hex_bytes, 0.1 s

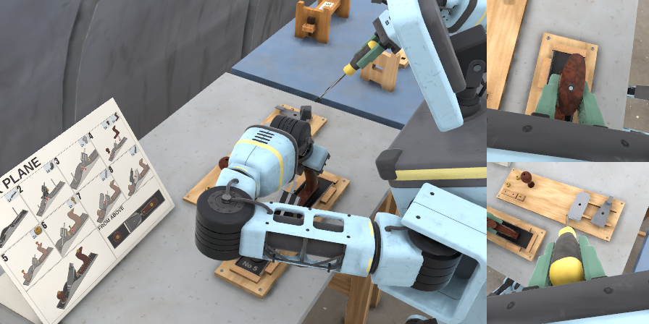R 290 762 1339, -65 76 -4, -5 1 100, 29. L 158 919 1108, 31 82 48, 84 0 -54, 24. Base. Camera 1025, 0 63 78, 100 0 0

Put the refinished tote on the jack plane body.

800800800800800800FFF7F27F181A800800800FF3800800800
